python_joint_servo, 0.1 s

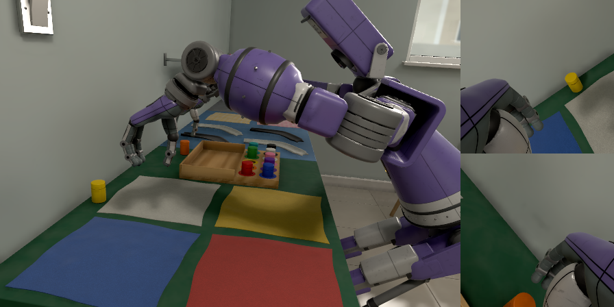R joints 130 26 -89 67 81 -58 17, 716 -80 81, 0 0 -100, 90 44 0, 42, tips 15 18 124, 21 76 126, 4 76 125, -13 76 122. L joints 146 76 -92 87 83 -70 17, 582 456 163, 0 0 -100, -100 -9 0, 39, tips 15 -20 124, 21 -74 125, 4 -74 125, -12 -75 122. Torso joints 237. Base. Camera 288 1063 385, 21 -93 -29, -97 -23 6
right.servo_j([2.277, 0.461, -1.550, 1.172, 1.411, -1.006, 0.299])
right.gripper.move(0.042)
right.move_thumb(0.015, 0.018, 0.124)
right.move_index(0.021, 0.076, 0.126)
right.move_middle(0.004, 0.076, 0.125)
right.move_ring(-0.013, 0.076, 0.122)
left.servo_j([2.549, 1.324, -1.605, 1.515, 1.452, -1.230, 0.297])
left.gripper.move(0.039)
left.move_thumb(0.015, -0.020, 0.124)
left.move_index(0.021, -0.074, 0.125)
left.move_middle(0.004, -0.074, 0.125)
left.move_ring(-0.012, -0.075, 0.122)
torso.move(0.237)
base.move(0.000, 0.000, 0.000)

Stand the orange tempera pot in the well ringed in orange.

right.servo_j([2.266, 0.462, -1.551, 1.174, 1.404, -0.996, 0.302])
right.move_index(0.021, 0.076, 0.125)
right.move_middle(0.004, 0.075, 0.125)
right.move_ring(-0.012, 0.076, 0.122)
left.gripper.move(0.040)
left.move_thumb(0.016, -0.019, 0.124)
left.move_middle(0.004, -0.073, 0.125)
